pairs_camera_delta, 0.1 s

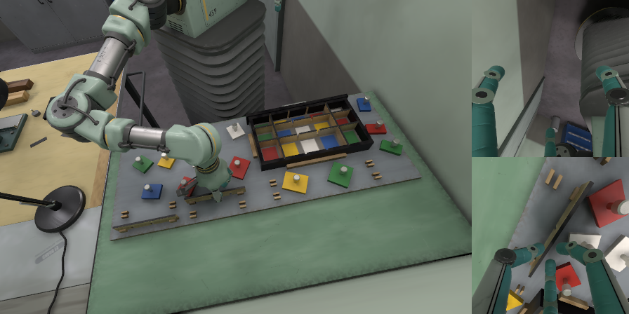R -52 94 667, 11 52 85, -17 -83 53, 22, tips 0 -19 147, 16 9 146, -16 10 146. L 173 -538 687, 26 15 95, -52 85 1, 142, tips 0 82 147, 71 -41 147, -71 -41 147. Base. Camera 679, -11 -51 -85

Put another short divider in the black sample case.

R: position x=+1 y=+6 z=+10 rotation rx=+0.0 ry=+0.1 rz=+0.0 thumb thumb_x=+0 thumb_y=+0 thumb_z=+0 index index_x=+0 index_y=+0 index_z=+0 middle middle_x=+0 middle_y=+0 middle_z=+0 | L: position x=-1 y=+0 z=+0 | base forward=+0 left=+0 turn_left=+0.0
